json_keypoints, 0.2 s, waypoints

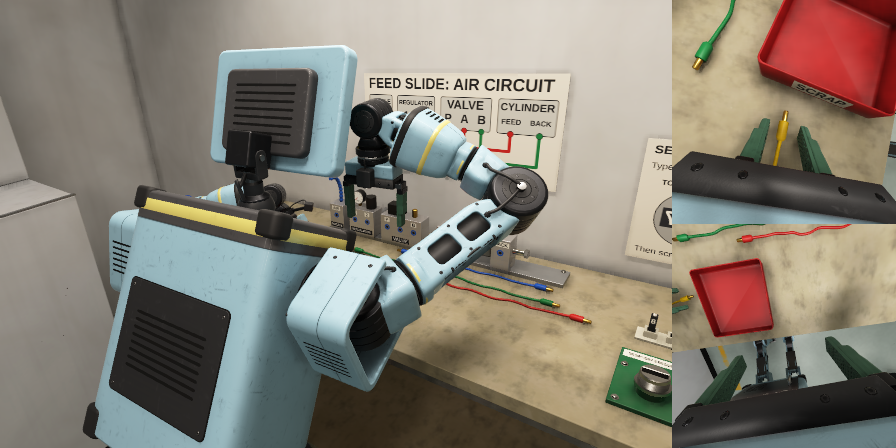R 339 -136 265, 0 0 -100, 0 -100 0, 110. L 468 163 31, 3 -50 -87, -100 -8 0, 40. Base. Camera -453 -587 647, 75 53 -40, 55 -83 -7
{"right": {"points": [339.4, -136.4, 385.4, 339.3, -71.4, 265.4, 339.3, -201.4, 265.4]}, "left": {"points": [464.1, 223.0, 134.7, 438.5, 161.0, 30.8, 497.9, 165.6, 30.5]}, "base": [0.0, 0.0, 0.000]}

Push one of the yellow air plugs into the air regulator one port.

{"right": {"points": [339.3, -136.5, 385.5, 339.3, -71.4, 265.5, 339.3, -201.4, 265.5]}, "left": {"points": [464.3, 223.8, 117.3, 458.0, 163.5, 13.2, 478.0, 164.9, 13.1]}}
